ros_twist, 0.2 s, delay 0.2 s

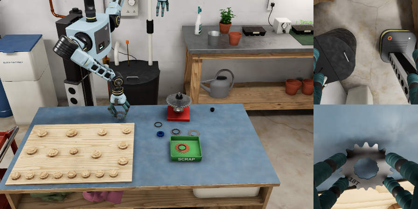R 361 -345 43, 0 0 -100, 99 17 0, 47, tips 19 -31 131, 19 32 131, -19 33 131, -19 -32 131. L 382 422 398, 0 0 -100, 0 -100 0, 112, tips 19 66 131, 19 -66 131, -19 -66 131, -19 66 131. Base. Camera 969 -1554 1031, -25 78 -57, 95 30 0

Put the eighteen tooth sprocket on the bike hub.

right_twist: {linear: {x: 0.110, y: -0.135, z: 0.011}, angular: {x: 0.00, y: 0.00, z: 0.62}}
right_gripper: {position: 0.033}
right_thumb: {thumb_x: 0.000, thumb_y: 0.000, thumb_z: 0.000}
right_index: {index_x: 0.000, index_y: 0.000, index_z: 0.000}
right_middle: {middle_x: 0.000, middle_y: 0.000, middle_z: 0.000}
right_ring: {ring_x: 0.000, ring_y: 0.000, ring_z: 0.000}
left_twist: {linear: {x: -0.001, y: 0.002, z: 0.000}, angular: {x: 0.00, y: 0.00, z: 0.00}}
left_gripper: {position: 0.112}
left_thumb: {thumb_x: 0.000, thumb_y: 0.000, thumb_z: 0.000}
left_index: {index_x: 0.000, index_y: 0.000, index_z: 0.000}
left_middle: {middle_x: 0.000, middle_y: 0.000, middle_z: 0.000}
left_ring: {ring_x: 0.000, ring_y: 0.000, ring_z: 0.000}
cmd_vel: {linear: {x: 0.000, y: 0.000}, angular: {z: 0.00}}
